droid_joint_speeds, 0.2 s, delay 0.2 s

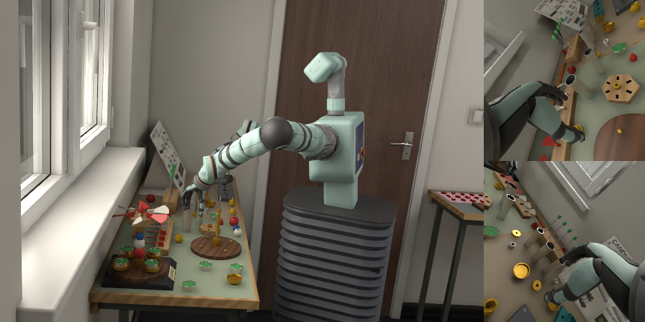R joints 58 44 -47 115 69 -79 56, 501 -50 163, 10 8 -99, 77 63 13, 60, tips 13 3 105, 20 75 106, 6 75 105. L joints 57 105 -78 120 85 -24 20, 420 381 113, 0 0 -100, -91 42 0, 61, tips 12 -2 105, 20 -75 105, 5 -76 105. Torso joints 240. Base. Camera -240 1872 689, 31 -92 -23, -94 -34 9

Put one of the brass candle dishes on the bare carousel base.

[0.24, 0.09, 0.13, -0.49, 0.37, 0.06, -0.31, 0.26, 0.000, 0.000, 0.000, 0.000, 0.000, 0.000, 0.000, 0.000, 0.000, 0.00, 0.01, 0.00, 0.01, -0.02, 0.00, 0.02, 0.25, 0.000, 0.000, 0.000, 0.000, 0.000, 0.000, 0.000, 0.000, 0.000, 0.000, 0.000, 0.000, 0.00]
